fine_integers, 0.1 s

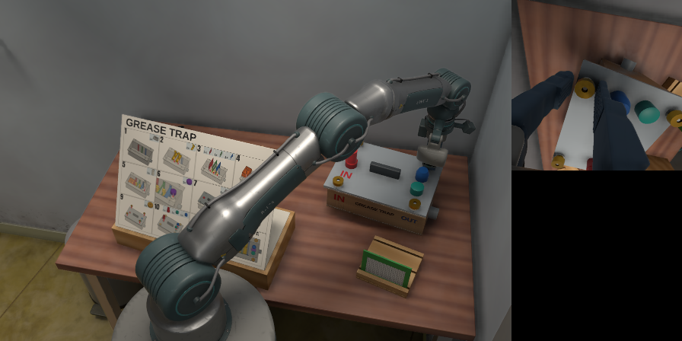R 347 -677 141, 1 0 -100, -83 55 -1, 35. Base. Camera -573 -78 1197, 69 -10 -72, -20 -98 -6
34683,-67666,14085,-14838,27641,-95,3533,0,0,0

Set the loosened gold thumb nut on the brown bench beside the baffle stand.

35394,-67117,14013,-7185,30564,-87,3533,-1,2,0
